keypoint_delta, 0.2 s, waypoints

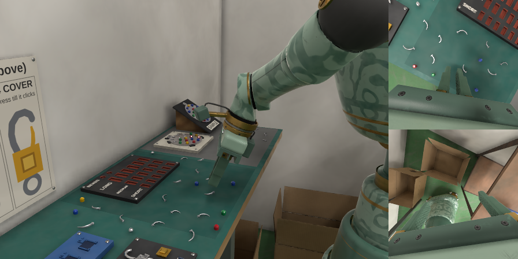R 646 239 1239, 0 100 0, 97 0 22, 110. L 41 332 664, -37 93 4, 11 0 99, 13. Base. Camera 392, 0 31 95, 100 1 0

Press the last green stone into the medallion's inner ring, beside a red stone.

R499500501500500500500499500 L510514467497499497499499496 B500500500
